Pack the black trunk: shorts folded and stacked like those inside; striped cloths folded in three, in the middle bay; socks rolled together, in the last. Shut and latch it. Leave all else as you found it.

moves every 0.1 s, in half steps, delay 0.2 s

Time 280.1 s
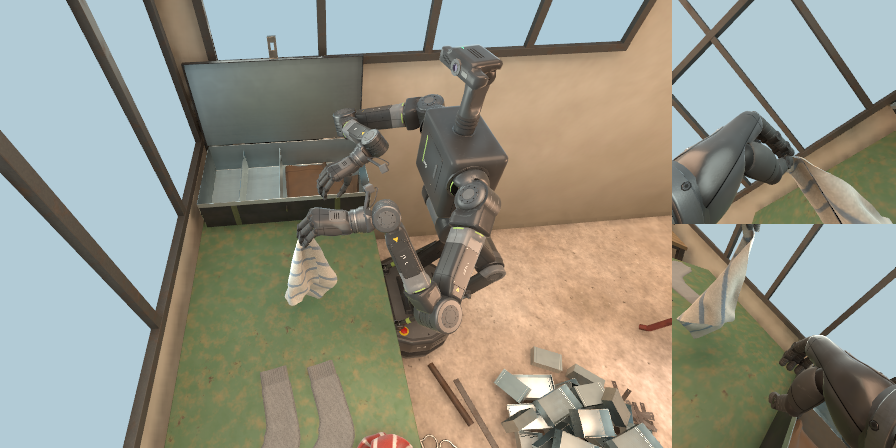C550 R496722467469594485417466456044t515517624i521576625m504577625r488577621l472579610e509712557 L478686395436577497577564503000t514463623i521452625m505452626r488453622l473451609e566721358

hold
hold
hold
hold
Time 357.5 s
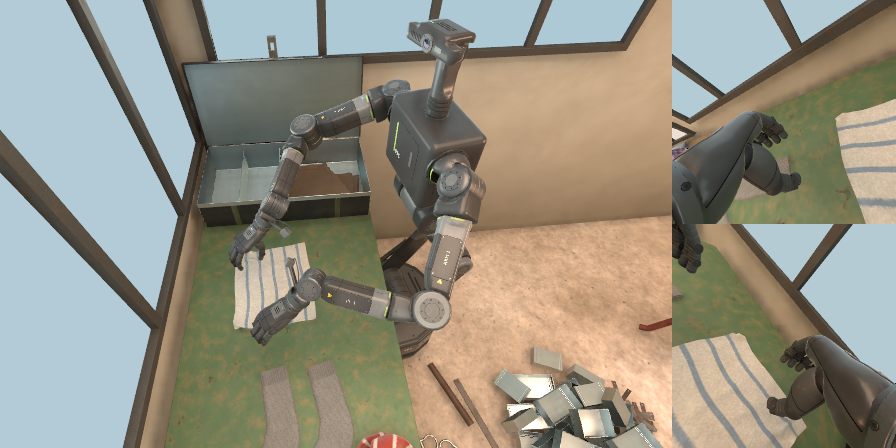C550 R429753415491599488421486440058t515510624i521583626m504583625r487583622l472585609e474692514 L454752357486599496586514548058t515490624i521417625m504417625r487417621l473415609e558709355

B511504555
B508503540
B505502523
hold
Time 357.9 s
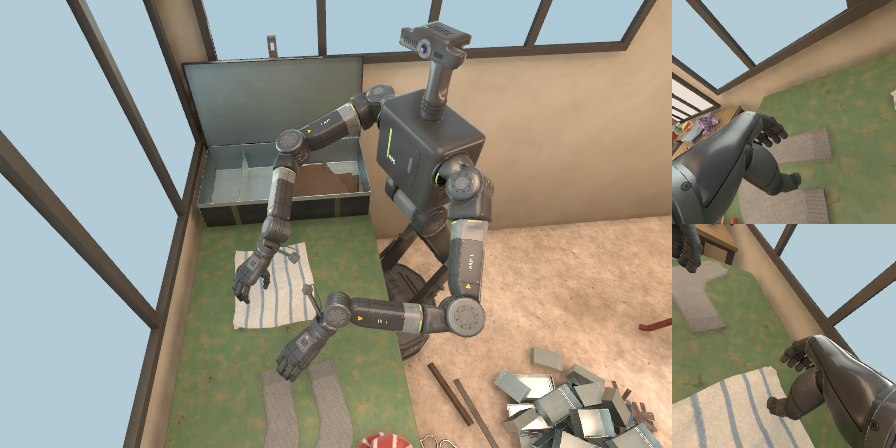C550 R437753388493599487433486427058t515510624i521583626m504583625r487583622l472585609e464692492 L473752336487599494577514563058t515490624i521417625m504417625r487417621l473415609e576709351

hold
hold
hold
hold
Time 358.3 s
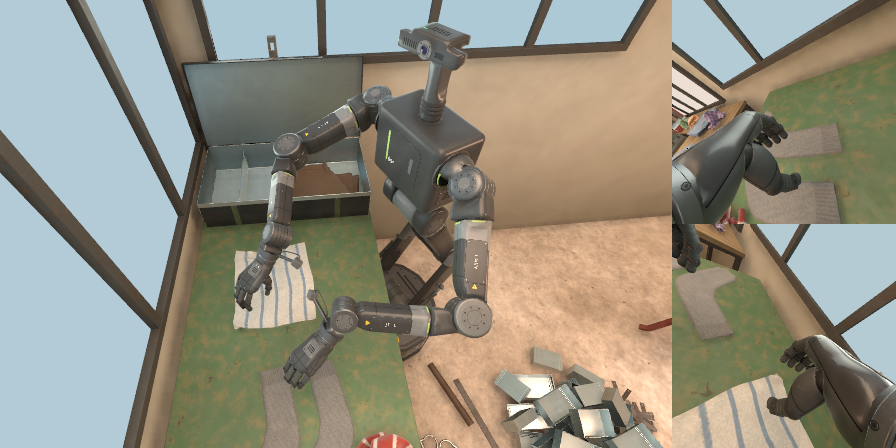C550 R439753385493599487435486426058t515510624i521583626m504583625r487583622l472585609e462692487 L476752333487599494575514565058t515490624i521417625m504417625r487417621l473415609e580709351

hold
hold
hold
L500498503
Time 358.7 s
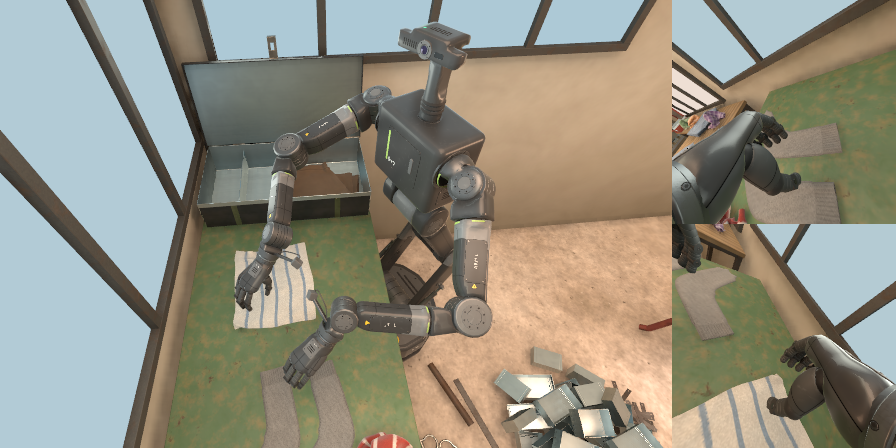C550 R439753384494599487435486426058t515510624i521583626m504583625r487583622l472585609e462692487 L476752333487599494575514565058t515490624i521417625m504417625r487417621l473415609e580709351

R500508503e510544503 L500508503e497528510
R502524501e522592505 L500524503e497560520
R502546504e530620504 L502544504e496584527
R502552504e534618499 L502550501e496586527
R500554503e537610496 L500552503e493584528
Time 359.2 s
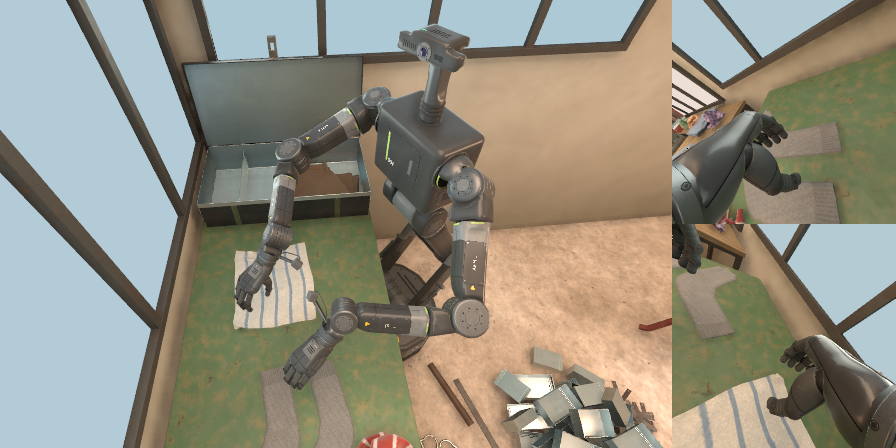C550 R439756384494599487435486426058t515510624i521583626m504583625r487583622l472585609e464701488 L475755333487599494575514564058t515490624i521417625m504417625r487417621l473415609e580714353

R502548501e537602491 L500544503e493580525
R500530503e530588491 L500528503e491570521
R500510503e527564488 Le491550518
Re519532492
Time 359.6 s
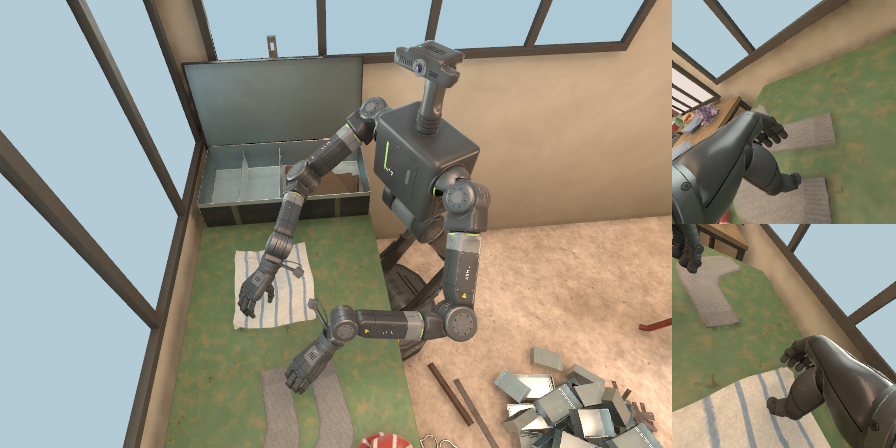C550 R439767385494599487435486426058t515510624i521583626m504583625r487583622l472585609e471723487 L476765333487599494575514564058t515490624i521417625m504417625r487417621l473415609e579732358

hold
hold
hold
hold
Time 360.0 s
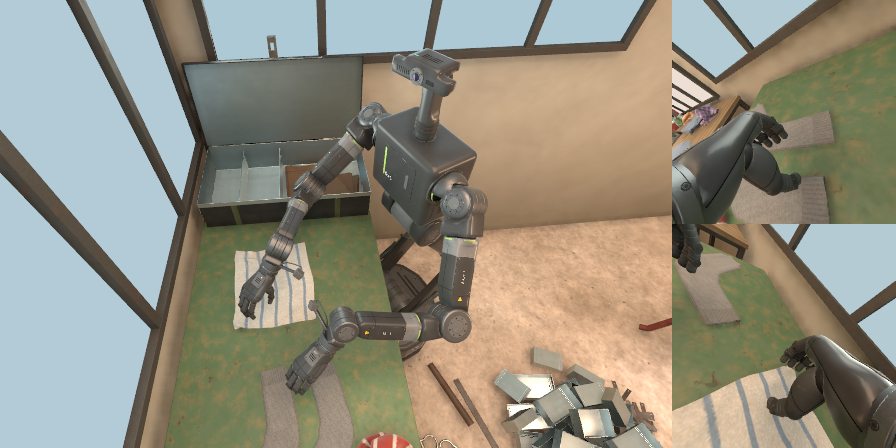C550 R439768385494599487435486426058t515510624i521583626m504583625r487583622l472585609e475732486 L476767333487599494575514564058t515490624i521417625m504417625r487417621l473415609e578738360

R493500509501494498500t500499501i500501500m500501500r500502500l500502500 L504496521500496500500t500501500i500499500m500499500r500498500l500498500
R483498518503486500500 L508494542501492498500
R472498526506478499500t500499500 L511494570502488497500i500499500m500499500l500499500
R466498529507470498500 L510494587501486496500t500501500
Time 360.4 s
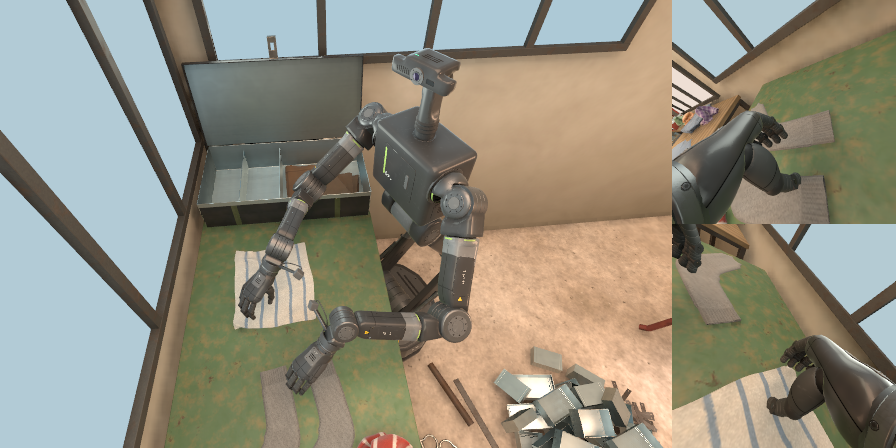C550 R439768385494599487436486425059t515510624i521583626m504584625r487583622l472586609e475732487 L476767334487599494574514565058t515490624i521417625m504417625r487416621l473414609e578738361

R464498530507468498500 L509494594501484496500
R465498528505468497500 L506496595504484495500
R469500526507468498500 L505496593504484495500
R473500524507468498500 L499498594504484495500
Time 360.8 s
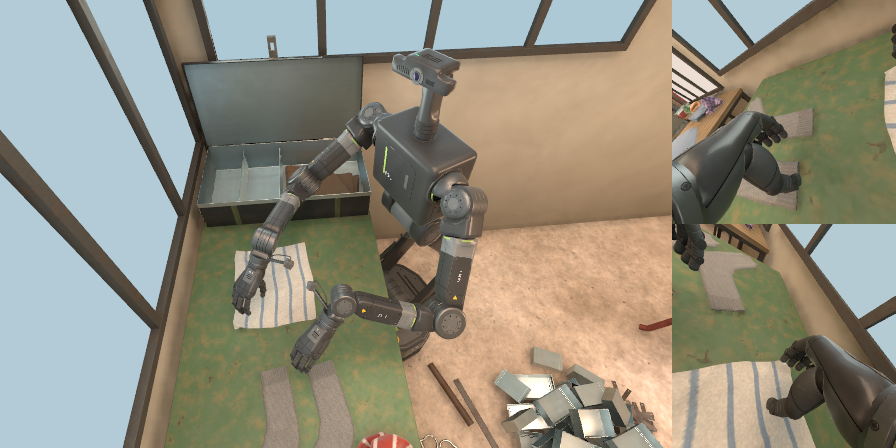C550 R432768390497600491451491413060t515509624i521584626m504584625r487585622l472587609e470728490 L478766350490599494568512572060t515491624i521416625m504416625r487415621l473413609e576743366

R478500521506468499500 L495496593502482494500
R481500518504472498500 L492498593504480495500
R483504515506476499500 L488502592504478495500
R486506514504482501500 L487510590505476494500e444514558
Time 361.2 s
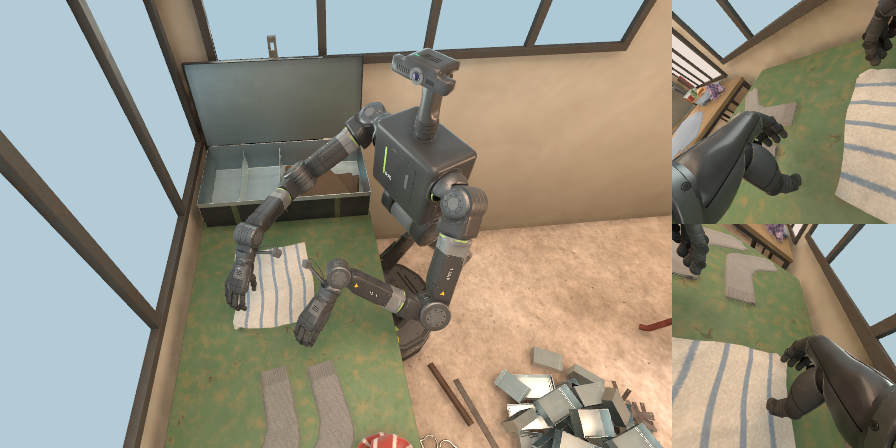C550 R426769395500600495471495404060t515509624i521584626m504584625r487585622l472587609e467723490 L478766368493600495559508580060t515491624i521416625m504416625r487415621l473413609e568749375

R489510514504484501500 L486514588505474494500
R487512513504486501500 L483518589505474497500
R490514510504484501500 L479524588505476497500
R494516508504484501500 L478528585505476497500
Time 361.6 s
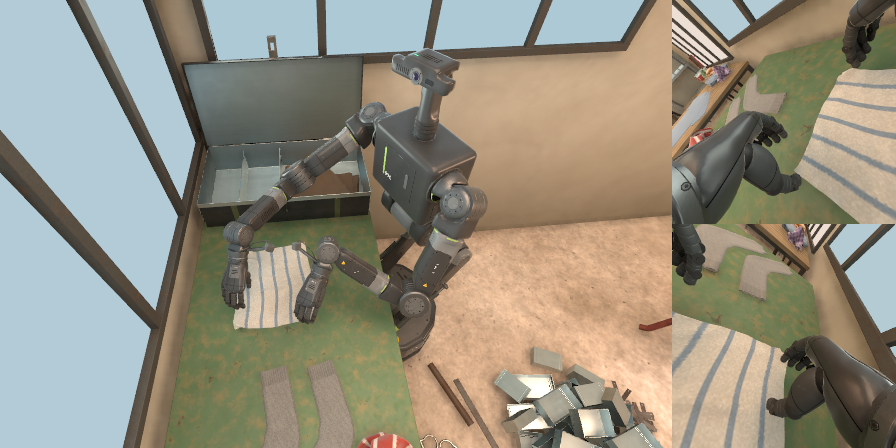C550 R423771398501600498486499401060t515509624i521584626m504584625r487585622l472587609e466720487 L475768387497600498545503589060t515491624i521416625m504416625r487415621l473413609e557752387

R498512506503488502500 L481524569505480497500
R500508503502492501500 L486516550502484497500
L494508526501492498500
L500502510
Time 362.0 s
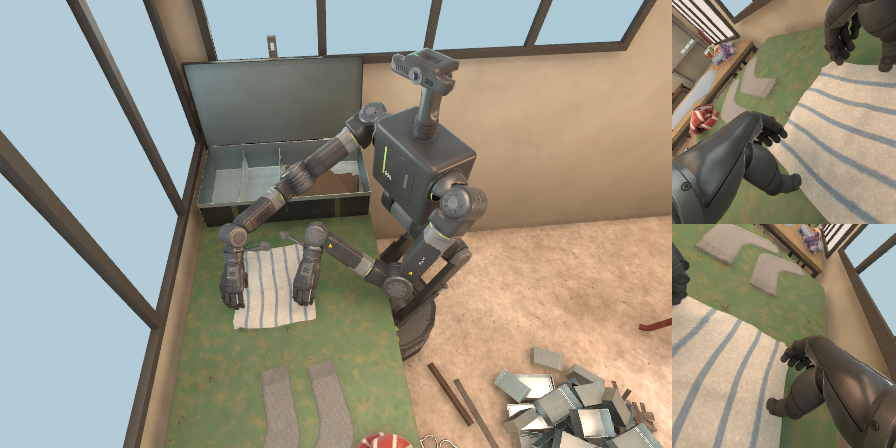C550 R421774399500600501496501400060t515509624i521584626m504584625r487585622l472587609e467717483 L471773404500600501529499596060t515491624i521416625m504416625r487415621l473413609e548753402

hold
hold
hold
hold
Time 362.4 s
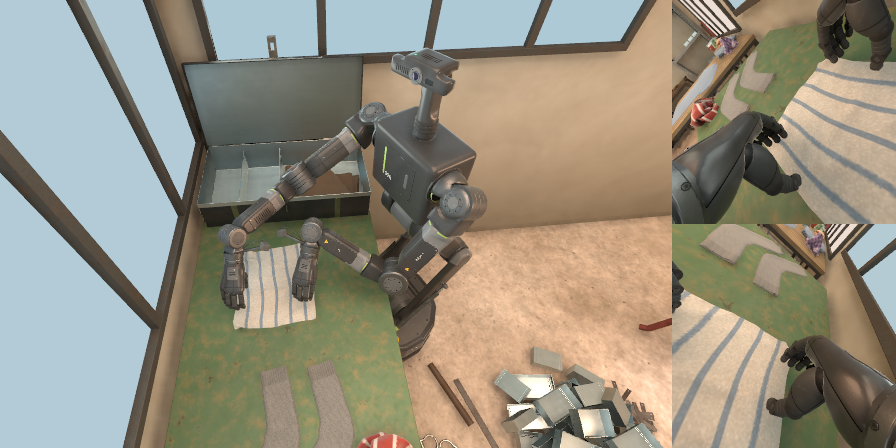C550 R421775399500600501498501400060t515509624i521584626m504584625r487585622l472587609e467717482 L470775407501600502526498597060t515491624i521416625m504416625r487415621l473413609e546753406

R503500500 L501498498
hold
hold
hold
R503500502 L502502501
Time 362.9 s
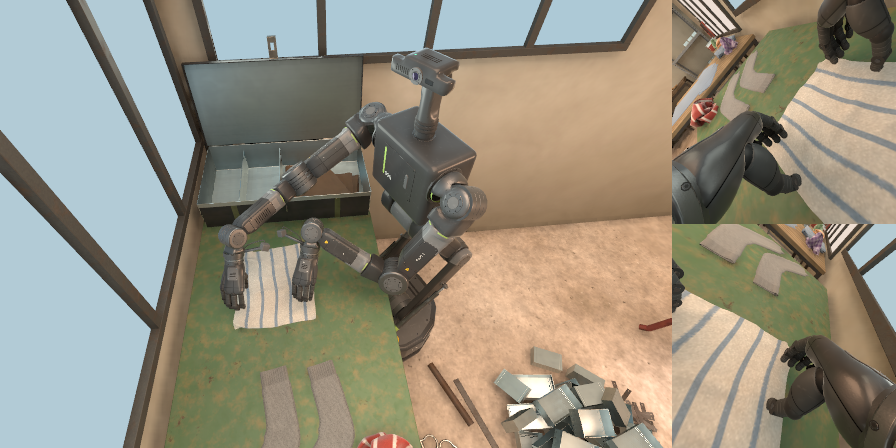C550 R421775399500600502498502400060t515509624i521584626m504584625r487585622l472587609e468717481 L470775407500600502526498597060t515491624i521416625m504416625r487415621l473413609e546753406

R503504502 L502506501
R502510501 L502512501
R503514500 L502516501
R503516500 L503518500e507502495
R503516502 L503518500
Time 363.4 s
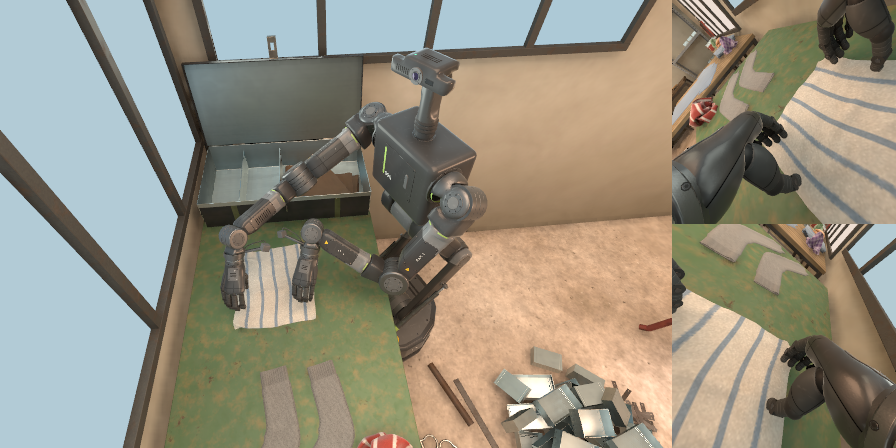C550 R421776399500600502498502400060t515509624i521584626m504584625r487585622l472587609e468717481 L470776407500600502526498597060t515491624i521416625m504416625r487415621l473413609e547753406

R503516502 L502516501
R502514501 L502516504
R502510501 L502514501
R502506501 L503510500
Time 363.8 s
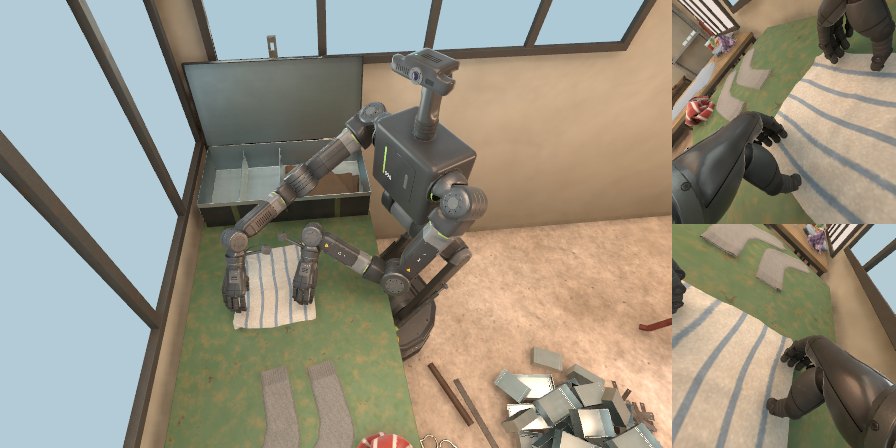C550 R421780399500600502498502400060t515509624i521584626m504584625r487585622l472587609e469717480 L470780407501600502526498597060t515491624i521416625m504416625r487415621l473413609e548754405

L503504500
L502500501
hold
R502498501
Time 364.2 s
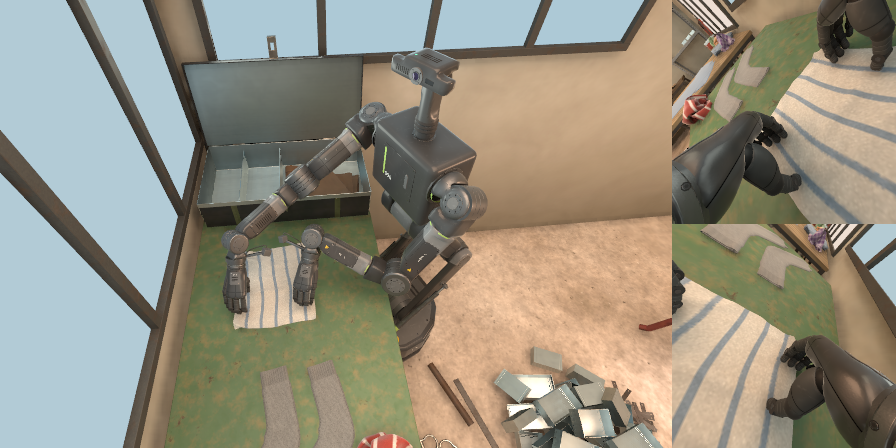C550 R421782400500600501498501400060t515509624i521584626m504584625r487585622l472587609e470717478 L470783407501600502526498597060t515491624i521416625m504416625r487415621l473413609e549754406

hold
hold
R502500501 L502500501
L502502501m500499500
R503500502
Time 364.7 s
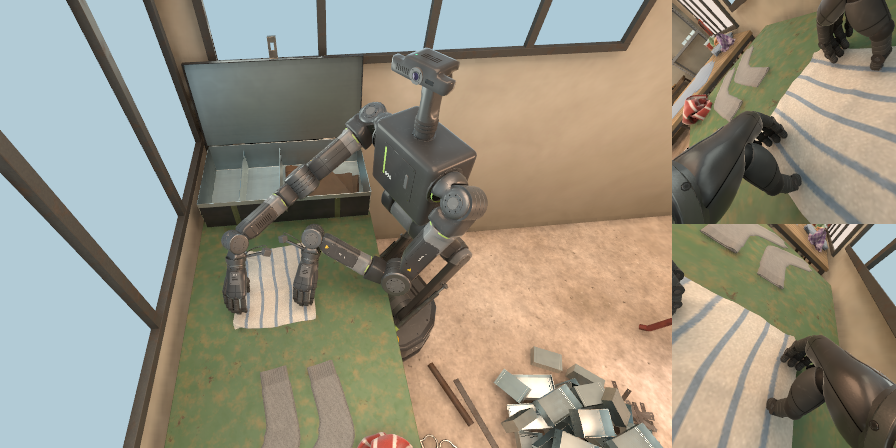C550 R421782399500600501498501400060t515509624i521584626m504584625r487585622l472587609e470717478 L470783407500600502526498597060t515491624i521416625m504416625r487415621l473413609e549754406

hold
R502500501m500501500
hold
hold
